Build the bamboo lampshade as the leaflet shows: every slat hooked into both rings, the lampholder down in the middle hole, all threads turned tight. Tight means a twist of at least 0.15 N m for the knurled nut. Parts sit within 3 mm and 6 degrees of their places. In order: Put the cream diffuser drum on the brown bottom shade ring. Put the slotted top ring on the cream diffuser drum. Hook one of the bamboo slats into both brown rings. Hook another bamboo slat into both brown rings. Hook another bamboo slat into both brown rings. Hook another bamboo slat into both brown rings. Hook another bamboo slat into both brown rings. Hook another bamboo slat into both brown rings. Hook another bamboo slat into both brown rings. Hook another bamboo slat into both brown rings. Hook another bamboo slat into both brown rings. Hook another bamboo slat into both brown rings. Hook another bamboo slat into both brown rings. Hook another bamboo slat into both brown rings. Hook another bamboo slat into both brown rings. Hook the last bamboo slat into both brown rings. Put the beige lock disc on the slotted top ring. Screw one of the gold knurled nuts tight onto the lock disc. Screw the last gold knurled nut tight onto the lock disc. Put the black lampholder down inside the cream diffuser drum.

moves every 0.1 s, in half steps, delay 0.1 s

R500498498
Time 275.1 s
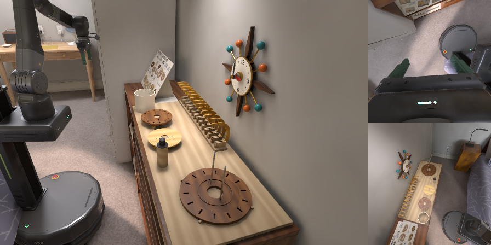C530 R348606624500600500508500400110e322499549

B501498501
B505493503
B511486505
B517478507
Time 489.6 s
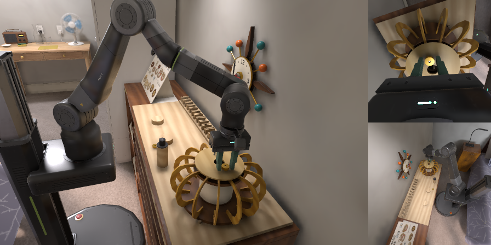C530 R538622391500600500406500465032e466516427

R498498502500396500500
R496498501500396500500
R498498502500396500500
R498498502500396500500
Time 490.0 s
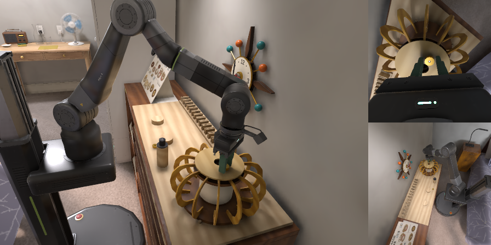C530 R538622391500600500450500414032e467516427

R498498502500396500500
R496498501500396498500
R496498501500396498500
R498496502498396500500
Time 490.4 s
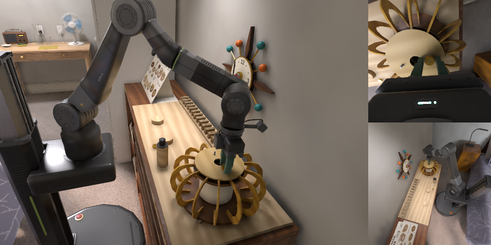C530 R538622391500600501525501403032e467516427

R500498502498396500500
R498498502500396500500
R496498501500396500500
R498498502500396500500
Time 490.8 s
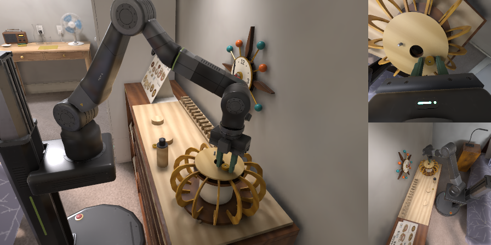C530 R538622391500600500586500449032e467516427

R498498502500396500500
R498498502500396498500
R496498501500396498500
R496498501500402500468
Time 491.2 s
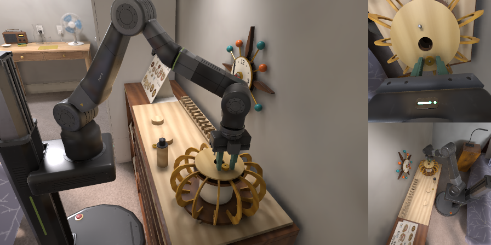C530 R538622391500600500597500525032e467516427

R498498502500438500500
hold
hold
hold
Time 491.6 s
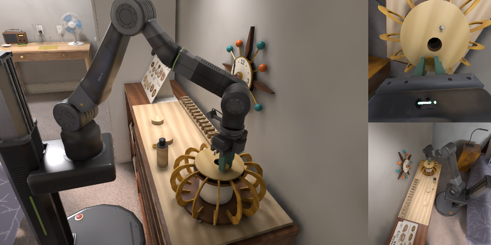C530 R538622391500600500575500566022e466516427

hold
R498496502500506500500
R498496502500544500500
R498496502500582500500
R496498499500600500500
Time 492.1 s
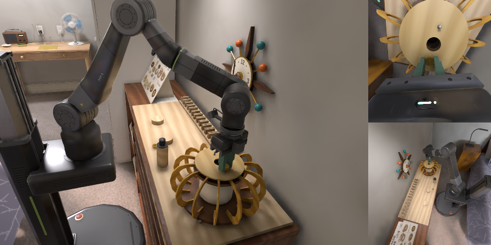C530 R538622391500600500583500555022e467516427

R496498499500604500500
R496498499500604500500
R496498501500604500500
R496498501500604502500
